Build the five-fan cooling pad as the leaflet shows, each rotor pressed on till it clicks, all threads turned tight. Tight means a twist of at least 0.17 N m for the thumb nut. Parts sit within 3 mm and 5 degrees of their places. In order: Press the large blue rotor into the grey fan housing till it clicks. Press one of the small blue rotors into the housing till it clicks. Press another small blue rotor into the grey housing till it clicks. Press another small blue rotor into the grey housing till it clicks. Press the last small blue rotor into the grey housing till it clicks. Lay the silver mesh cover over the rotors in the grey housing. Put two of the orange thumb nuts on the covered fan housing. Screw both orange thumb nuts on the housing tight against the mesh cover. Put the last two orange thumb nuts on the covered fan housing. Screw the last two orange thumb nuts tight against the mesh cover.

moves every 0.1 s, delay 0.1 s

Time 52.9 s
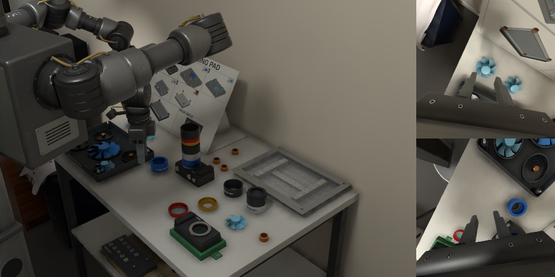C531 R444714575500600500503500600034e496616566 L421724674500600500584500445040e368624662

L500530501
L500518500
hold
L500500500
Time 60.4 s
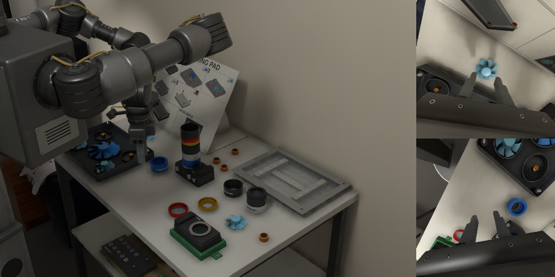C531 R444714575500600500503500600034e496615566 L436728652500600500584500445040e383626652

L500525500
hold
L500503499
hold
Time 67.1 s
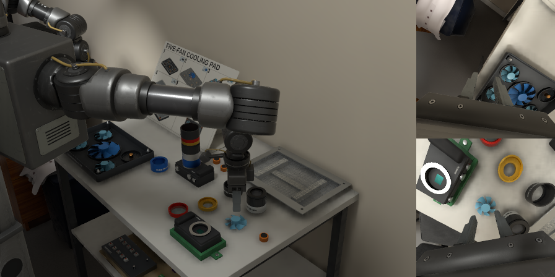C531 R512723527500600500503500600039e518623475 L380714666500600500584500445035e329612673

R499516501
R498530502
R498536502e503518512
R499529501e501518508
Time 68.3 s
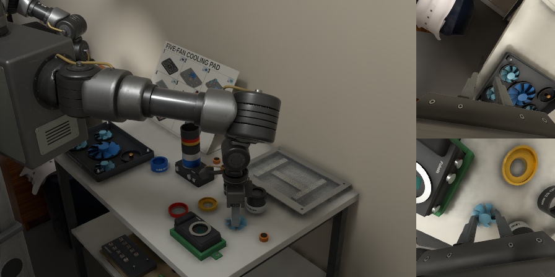C531 R512736528500600500503500600039e519630479 L380714665500600500584500445035e329612673

hold
hold
hold
R500491500
R500474500
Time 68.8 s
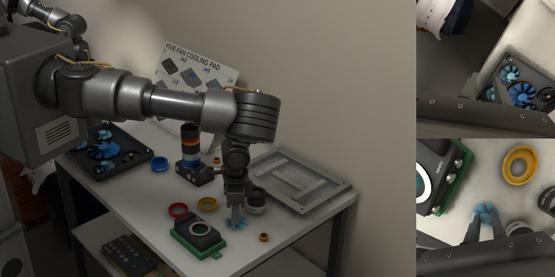C531 R512736528500600500503500600023e519630479 L380714665500600500584500445035e329612673

R499454502
R496440503
R487437509
R474442518e504475514 Le500501500
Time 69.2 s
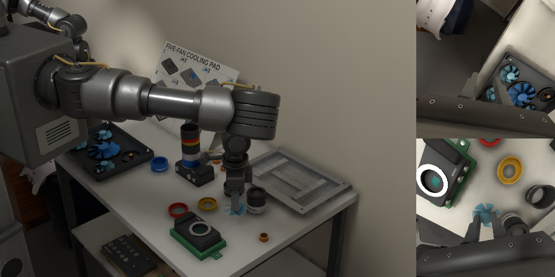C531 R511721528500600501503499600023e518625474 L380714665500600500584500445035e329612673

R461457529e509471539
R450477537e512474561
R443493542e512481577
R439499544 L500500501
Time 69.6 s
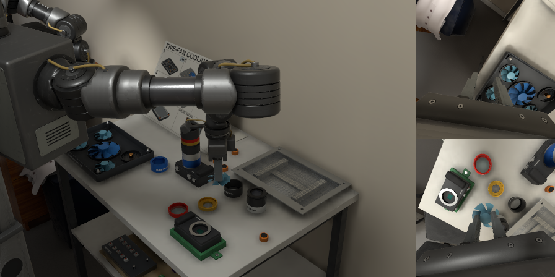C531 R498704537501600500503500600023e520615486 L380714665500600500584500445035e329613673

R440500545e497484597
R441500546e487483600
R443500548e477485599
R446500551e470493590
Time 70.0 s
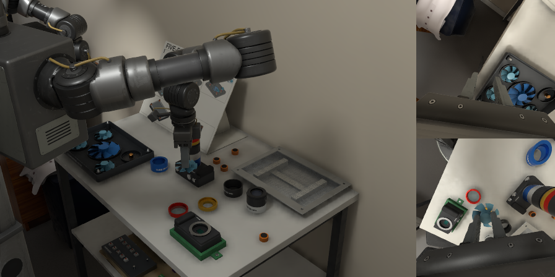C531 R475704554501600500503500600023e519609522 L380714665500600500584500445035e329613673

R450500554e464496581
R453500557e462498571
R457500559e461499561
R460500561e459500554
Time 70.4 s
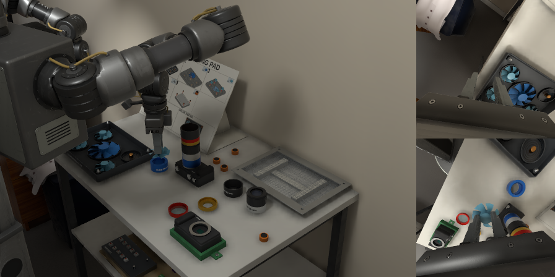C531 R455704573500600500503500600023e505607554 L380714666500600500584500445035e329613673

R462500563
R462499563
R464506561
R467518557
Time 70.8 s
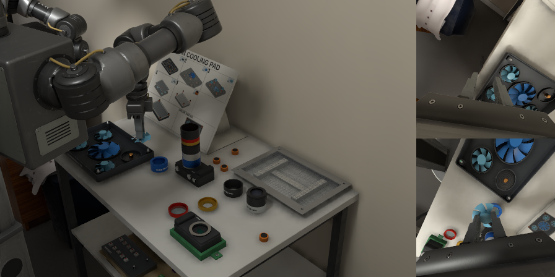C531 R441704594500600499503501600023e488607573 L380714666500600500584500445035e329613673

R474534544
R485545528
R494546512
R500538503
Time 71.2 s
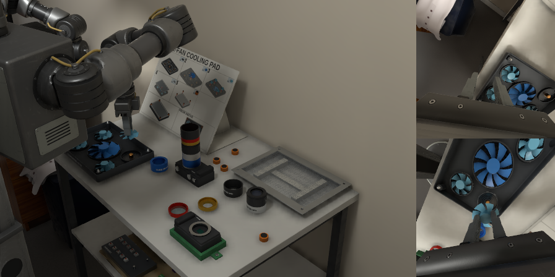C531 R427715614500600499503501600023e473617585 L380714666500600500584500445035e329613673

R502524499
R501512499
hold
hold
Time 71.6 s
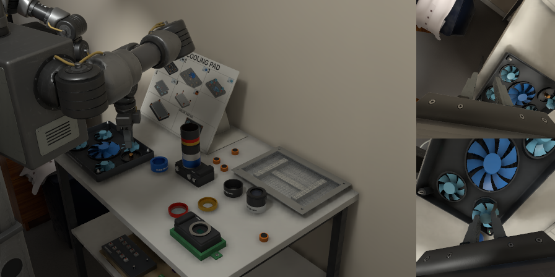C531 R427725615500600500503500600023e471626586 L380714666500600500584500445035e329613673

hold
hold
hold
R500506499
R500513499
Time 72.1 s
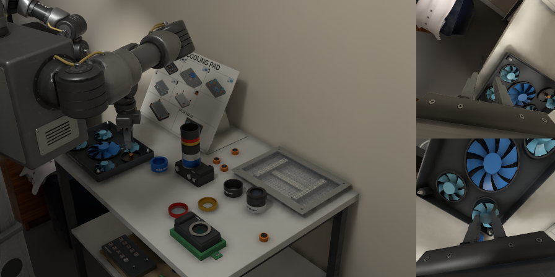C531 R427726615500600500503500600023e471626586 L380714666500600500584500445035e329613673

R500515499
R500512500
R500511500
R500511500
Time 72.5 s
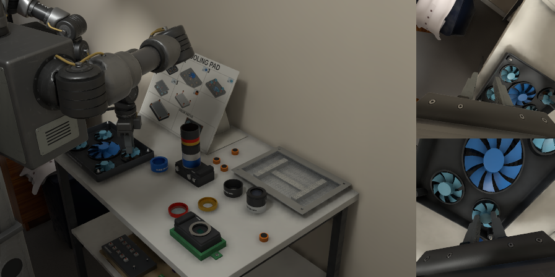C531 R427731615500600500503500600023e471630586 L380714666500600500584500445035e329613673

R500512500
R500512500
R500513499
R500516499
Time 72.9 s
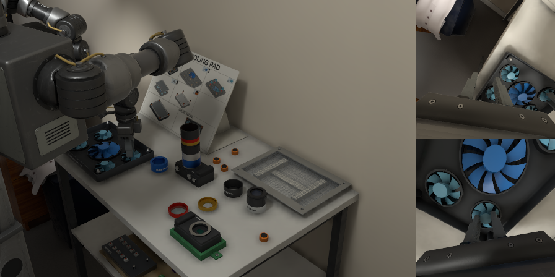C531 R427734615500600500503500600023e470632586 L380714665500600500584500445035e329613673

R500518500
R500517500
R500512499
R500506499
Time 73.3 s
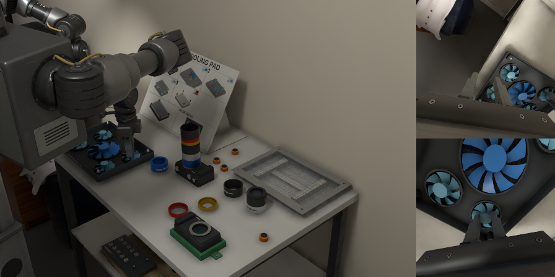C531 R427734615501600501503499600023e470633586 L380714665500600500584500445035e329613673

R500503499
R500501499
R500500500
hold
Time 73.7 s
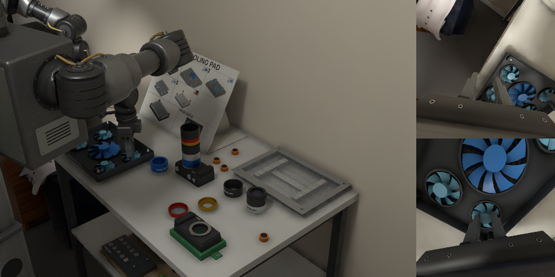C531 R427734615500600501503499600023e470633586 L380714666500600500584500445035e329613673

hold
hold
R500500500499500500511 L501499495
R500499500 L502497490
R500498500 L504496485
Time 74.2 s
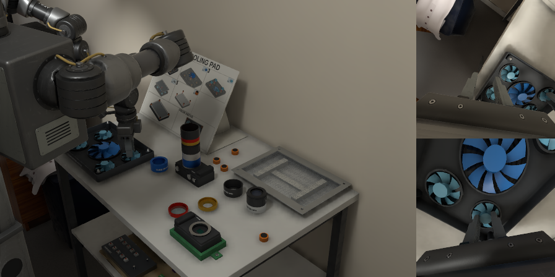C531 R427734615500600500503500600032e470633586 L380714665500600500584500445035e329613673

R500494499 L505495483
R500479499 L506494480
R501461499 L506493478
R506444501e511457495 L506493476
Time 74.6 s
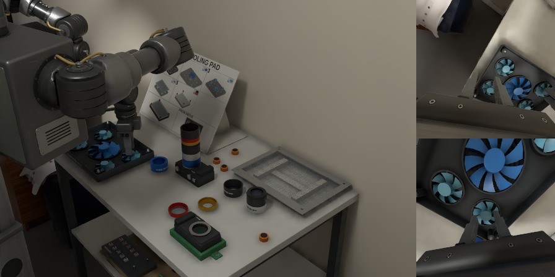C531 R427731615500600500503500600034e471631586 L382712659500600500584500445035e332612673

R514439502e515451490 L506493475e515493497
R531446504e522454483 L506493475
R548459505 L507492475
R562478506 L507493475
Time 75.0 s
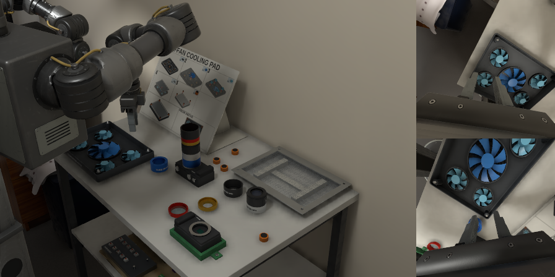C531 R435708616500600500502500600034e476614583 L385709649500600500584500445035e337609672

R568491507 L508492475
R570500503 L507493476
R570501498 L506493476
R570500490 L506493476
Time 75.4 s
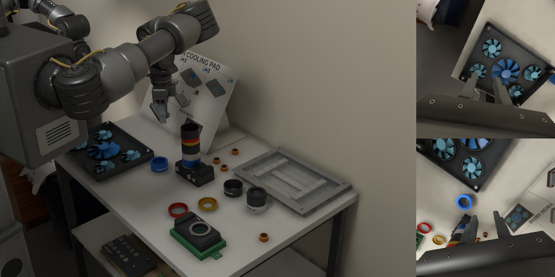C531 R460704619500600499503501600034e488609573 L388706639500600500584500445035e344608670

R570500484e528496468 L506493475
R567500478e527495466 L506493476
R565501474e526498465 L506494478
R562503470e525501464 L504495482
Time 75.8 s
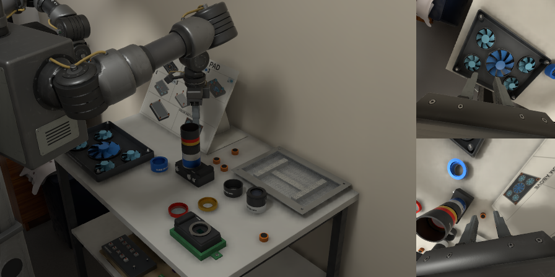C531 R487704613500600500502500600034e499608562 L391703630500600500584500445035e352606668

R558509470500500500500e521504468 L504496484
R543519478 L503496487
R525526487 L503496490
R510521495 L501498495
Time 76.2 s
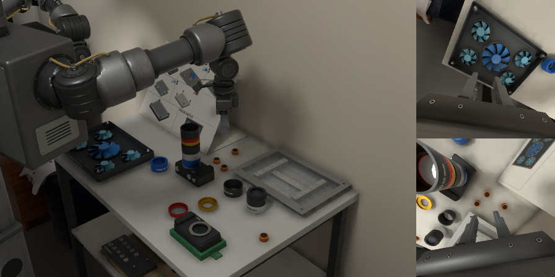C531 R507709604499600500502500600034e508609550 L393702624500600500584500445035e357604665

hold
R500501501 L499500500
hold
hold
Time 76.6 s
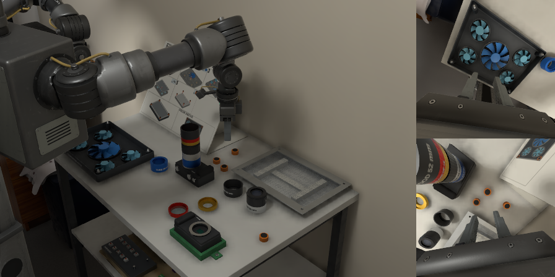C531 R509713603500600500502500600034e509613550 L393701624500600500584500445035e359604665

B501500496
B503500484
B507500467
R501501499 L502500499 B510500450
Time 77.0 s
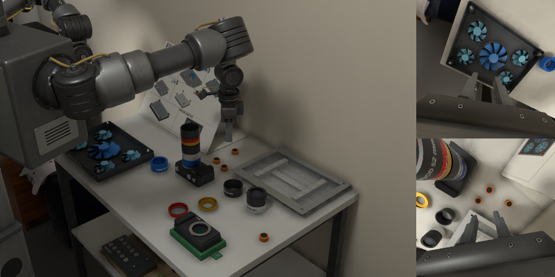C531 R511712600500600500505500600034e509613548 L395701624500600500582500443035e361604665

R503501498 B513499438
R503501497 B514499431
B515499432
B514499436
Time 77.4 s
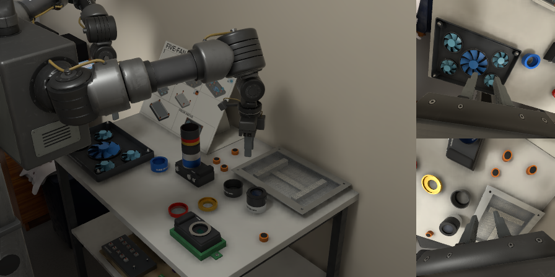C531 R526713576500600500523500597034e514613527 L417701620500600500571500429035e388604667

R498499501 B512499445
B508500458
B505500475
R499499501 B505500489
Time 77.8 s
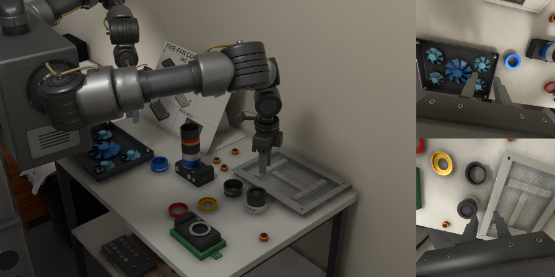C531 R534713555499600500537500593034e516613506 L433701615500600500559500420035e414604665

R498498503 L497500502 B514500488
B529499477
R503502501 L503502502 B543498464
B550498460
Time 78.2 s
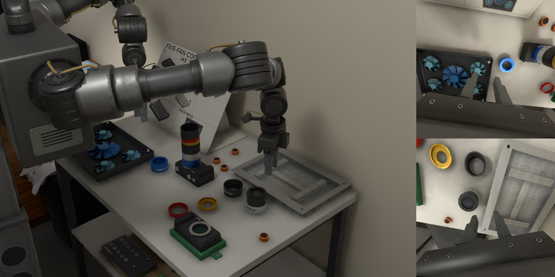C531 R540711551501600500542500591034e519613503 L442701616501600500555500416035e425604667

B547498464
B537499471
B521500484
R492494501
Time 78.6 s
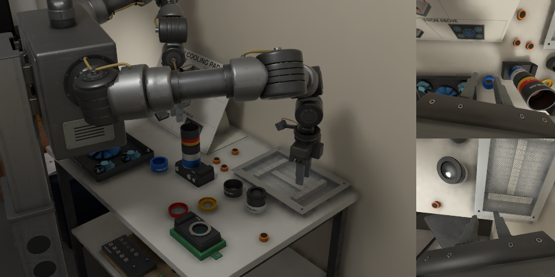C531 R560714543499600500551501586034e531613496 L469702617499600500546501411035e456604670

hold
hold
hold
hold
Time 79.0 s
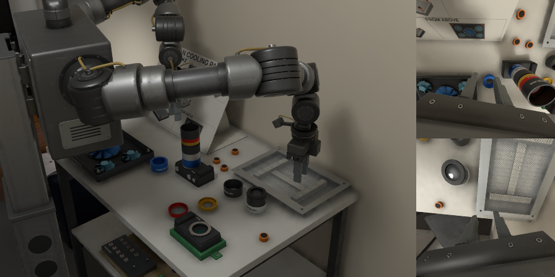C531 R557711543500600500551500586034e533613496 L466701617501600500546500411035e458604670

hold
L501500501
hold
hold
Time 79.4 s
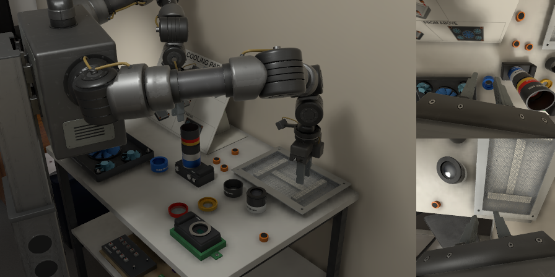C531 R559713543499600500551501586034e533613496 L468702617500600500546500411035e458604670

hold
R502502500
R503502501500500500516 L505502500500499500515
R506502500 L517504497500495500500
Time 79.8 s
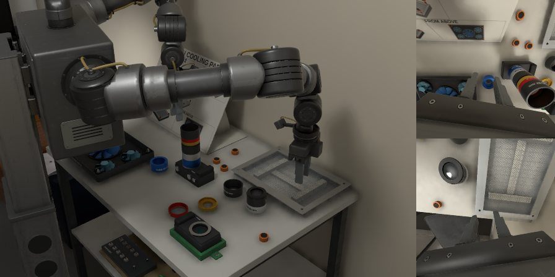C531 R559713543500600500551500586034e532613496 L468701617500600500546500411035e458604670

R510503500499500499500 L533507494501488501500
R516506500498502499500 L549511491502473501500
R521509501497506498500 L557514490503458501500
R524510501498511498500 L558515490504449500500
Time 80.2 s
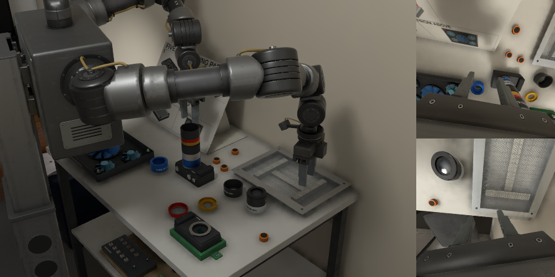C531 R563714543501600498553501585050e532614499 L481704615499600502566502425050e462606666

R525510501498515497500 L555514490504445500500
R525510501498518497500 L551512491505445499500e519509462
R524509501498518496500 L550511491505445499500e518506458
R522509501498514496500 L552511491506446498500
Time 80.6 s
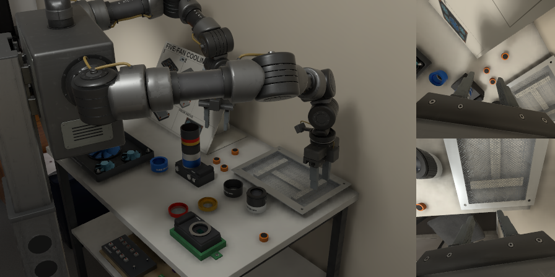C531 R573718544503600495569501573050e532620507 L502710612495600505599506486050e470613653

R520508500498510497500 L553513491505447497500
R517507500497505498500e495517522 L551517491505453497500e516526441
R514505500498502498500 L547520492505460498500e511526432
R511504501 L535521493504475498500e507525440
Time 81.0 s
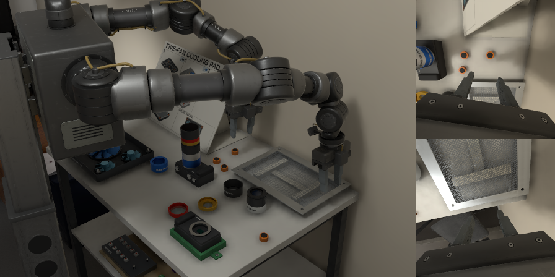C531 R580721544506599492577501564050e531626515 L522715610492599508586503551050e477620634

R508503500499500499500 L521521495
R505501500 L509515498
L503508501
R500500501
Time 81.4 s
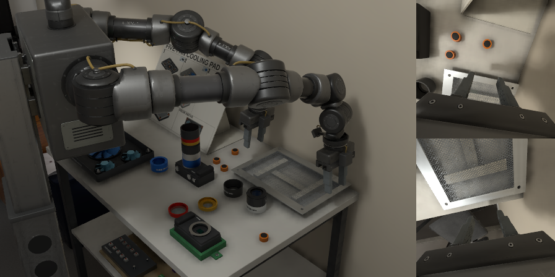C531 R583722544507599491577501564050e529630521 L530722608492599509577500564050e479629616

hold
hold
hold
hold
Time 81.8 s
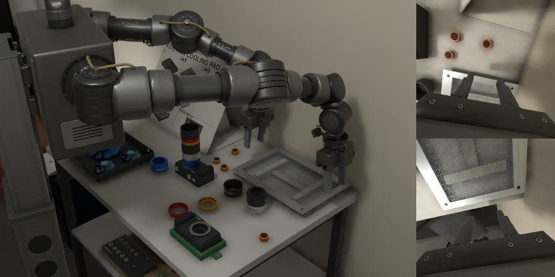C531 R583722545507599491577500564050e529630521 L530722608492599509577500564050e479629616

R499499503500499500500 L497500502500499500500 B501500497
R497499505 L495500504 B503500493
R495500506500499500500 L493500504500499500500 B505500487
R494501506500499500500 L492500503500499500500 B506500483
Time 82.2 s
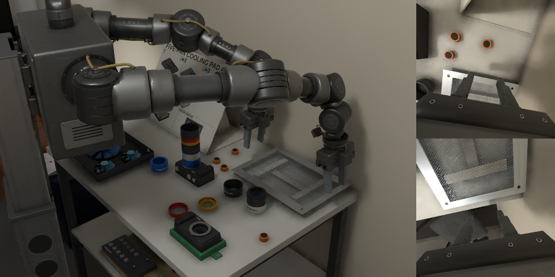C531 R583722544507599491577500564050e529630520 L530722608492599509577500564050e480629617

R495501506500498500500 L491500504500498500500 B507500481
R495499509 L490499505 B506500482
R495499513500498500500 L490499509500498500500 B505500485
R496499515500498500500 L491500511500498500500 B503500491
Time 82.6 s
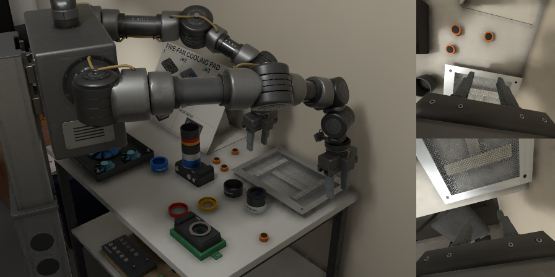C531 R583723538507599490579500561050e530629515 L532722604493599510579500561050e486627620

R498499516500497500500 L492500512500497500500
R500499517500497500500 L494500512499497500500
R501500514 L495499510
R501500509500499500500 L497499507500499500500
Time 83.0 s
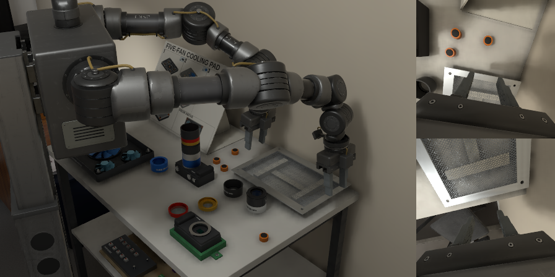C531 R583722542507599491578500563050e529630518 L531722607493599509578500563050e488626626

L499500502
hold
hold
hold
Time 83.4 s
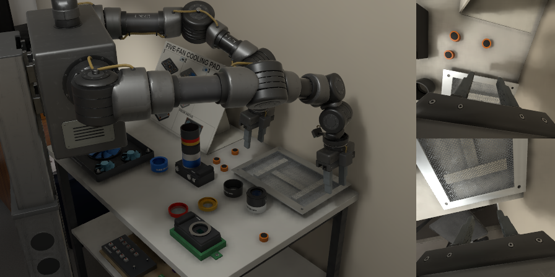C531 R583722544507599491577501564050e528631521 L530722608493599509577500563050e487626628

hold
R498510500 L497510500
R497520500 L496520499
R497527500 L497527499500499500500
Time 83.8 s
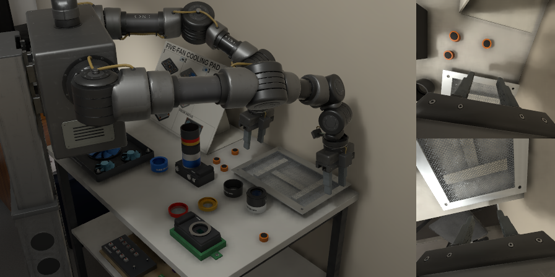C531 R583723544507599491577500564050e528632521 L530723608493599509577500563050e487626628

R499525501500499499500 L500525499
R499521501 L500521499
R498515501 L500514498
R498507503 L502508497
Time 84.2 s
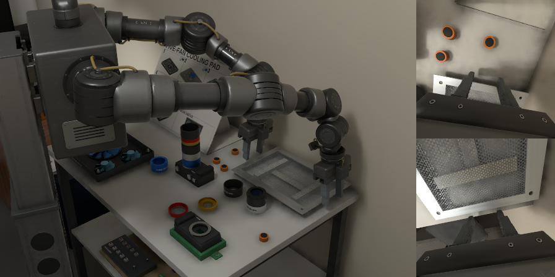C531 R582733544508599491577500564050e526639523 L529733608492599509577500564050e487634626

R496503505 L504503495
R495501507 L505501494
R495500506 L505500493
R495500507
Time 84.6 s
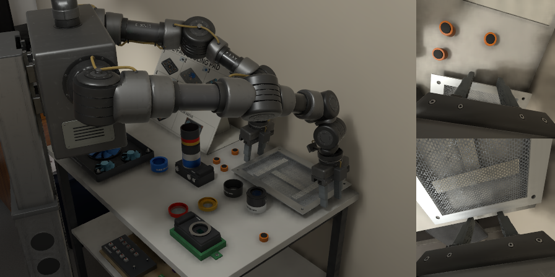C531 R581735545509599490577500564050e526640524 L530735607492599510577500564051e487636623

R495500508
R495501508 L504500493
hold
hold
R494490508 L504489493
